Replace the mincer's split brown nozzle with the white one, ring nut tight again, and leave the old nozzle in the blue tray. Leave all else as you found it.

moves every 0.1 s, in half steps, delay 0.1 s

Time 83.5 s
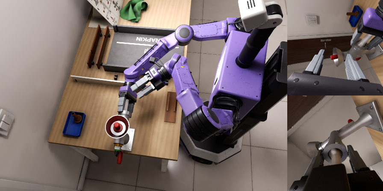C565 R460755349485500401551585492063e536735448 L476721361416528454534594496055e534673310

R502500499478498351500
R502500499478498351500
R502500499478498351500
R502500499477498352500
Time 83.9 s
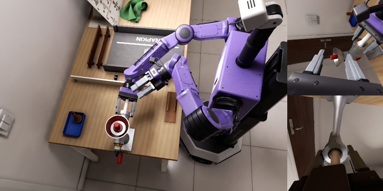C565 R460755349485500401597518485063e536732448 L476722361416528454534594496055e534673310

R502500499477498352500
R502500499477498352500
R502500499477498352500
R502500499478498358500
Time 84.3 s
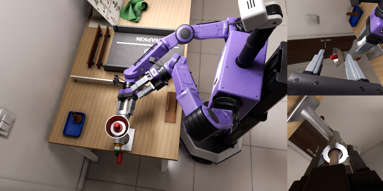C565 R460755349485500401579440488063e536731446 L476722361416528454534594496055e534673310

R502500499483498397500
R502500499490500443500
R502500499496500479500
hold
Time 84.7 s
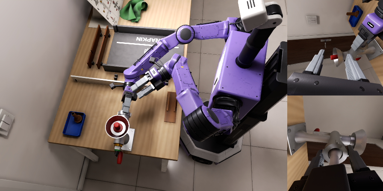C565 R460755349485500401527404496063e536730446 L476722361416528454534594496055e534673310

hold
hold
R502500499507500545512
R502500499514500590500
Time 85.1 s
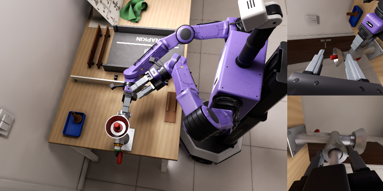C565 R460755349485500401525403496066e536730446 L476722361416528454534594496055e534673310

R501498502519500629500
R499498503521500644500
R499500503522500649500
R499500503522500649500
